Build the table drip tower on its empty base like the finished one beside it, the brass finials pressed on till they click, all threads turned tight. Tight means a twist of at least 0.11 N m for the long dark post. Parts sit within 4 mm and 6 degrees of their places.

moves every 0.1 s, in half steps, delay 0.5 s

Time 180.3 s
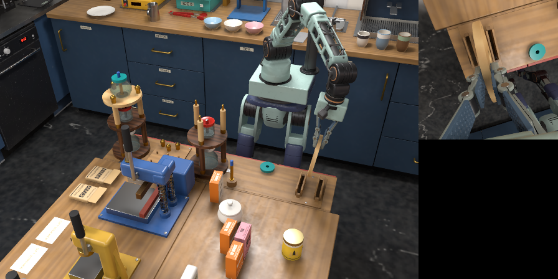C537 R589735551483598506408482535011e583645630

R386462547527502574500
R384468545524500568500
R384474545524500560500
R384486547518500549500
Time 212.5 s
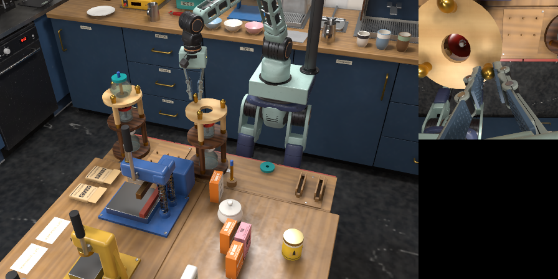C537 R481717603500600499400500510020e549630658

R500534500
R500536500
hold
hold
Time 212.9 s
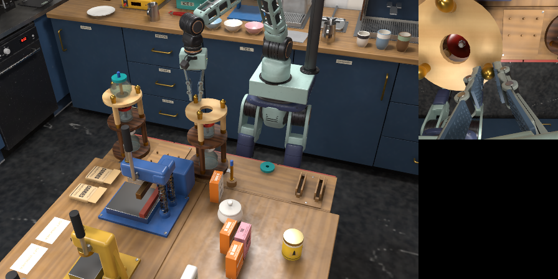C537 R481718603499600498400499510020e548630657

R500526500
hold
hold
R500512500
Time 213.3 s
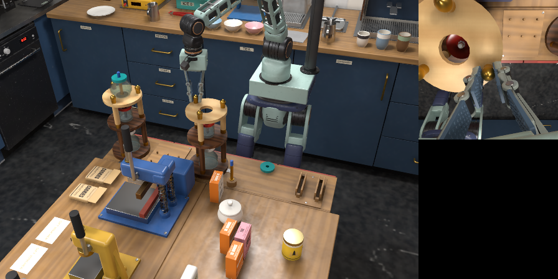C537 R481719603499600498400499510020e548630657

R500500500502500498514
R500496500
hold
hold
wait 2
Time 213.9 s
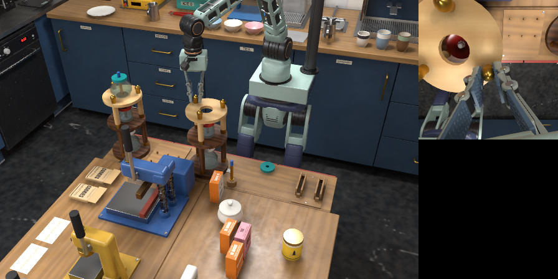C537 R481719603499600498400500510019e548631657

R500468500
R504438498
R521442484498500500500
R541466466496500500540
R567486442494498501540
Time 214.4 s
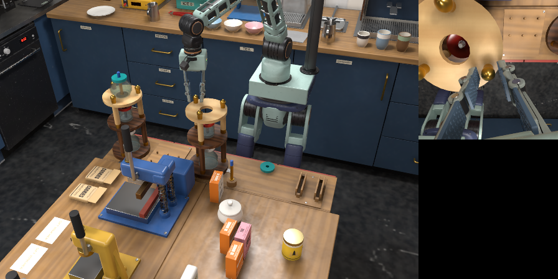C537 R481719603500600499400500510034e548631657

R587496422490496501540
R596504413486494501540
R596508413484494499540
R597510415482494500540
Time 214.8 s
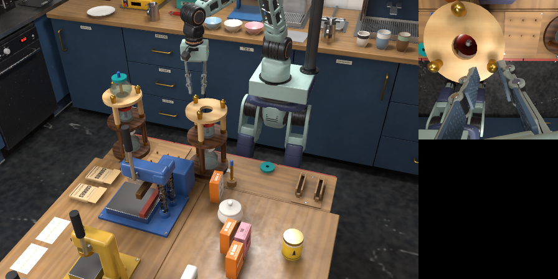C537 R484708600500600497400500510034e550630659

R593512415480492500500
R595514415478492500500e526498498
R594516413476492500500e526500496
R594516413476492498500
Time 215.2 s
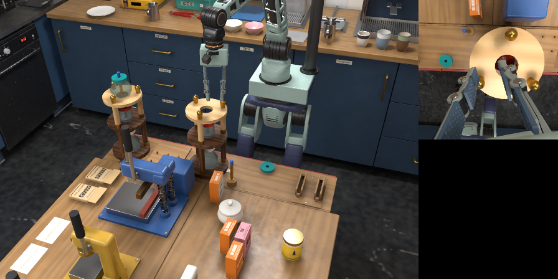C537 R503708583499599489400500507040e556628660

R593518415476492498500
R593520415476490498500
R595520415476490498500
R594522413478492498500
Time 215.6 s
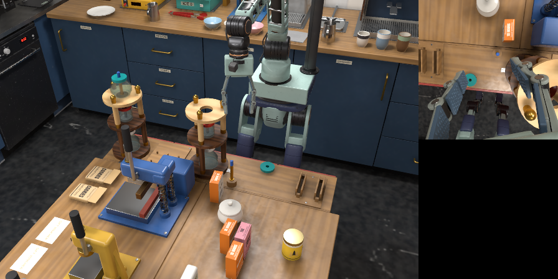C537 R523711564499597475400500501076e561627660

R593522415478492498500
R592526413480494498500
R591526415482494498500
R593530415484494497500
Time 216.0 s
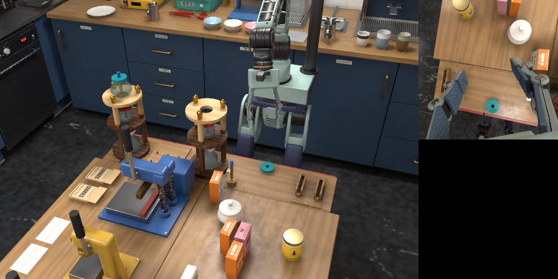C537 R544715545502591459400500494076e565628657

R587532422486496497500
R571534437490496499500
R544530456
R520516478
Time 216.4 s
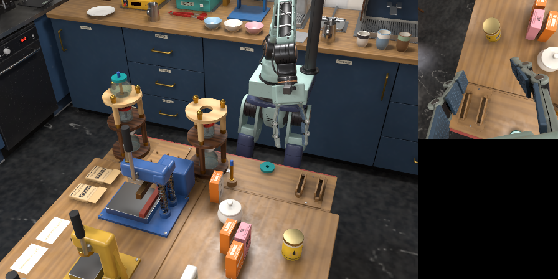C537 R564720527506584446401500489076e568632648

R505506491
R498500500
R498500500498500500500
hold
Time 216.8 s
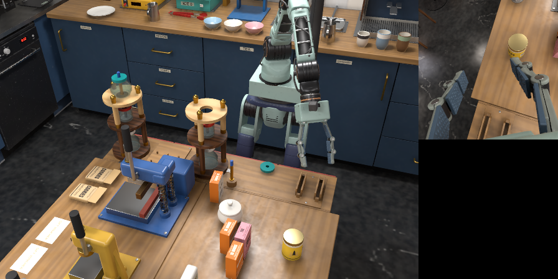C537 R581727511508579440401500486076e574639637

hold
hold
B500501499
B499503498
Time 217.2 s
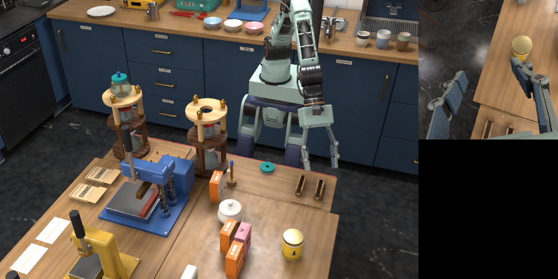C537 R582728509508579439401500486076e576641634

B499506497
B498508496
B498510494
B497512493
B497514491
B497516490
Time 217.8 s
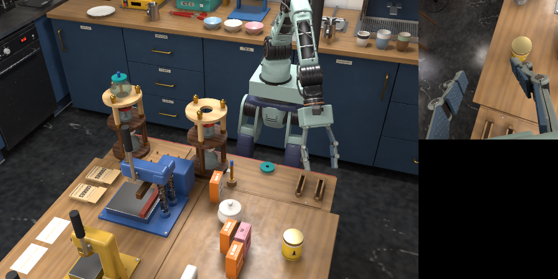C537 R582728509508579439401499486076e576641634

B496519489
B495521488
B495522487
B495524486
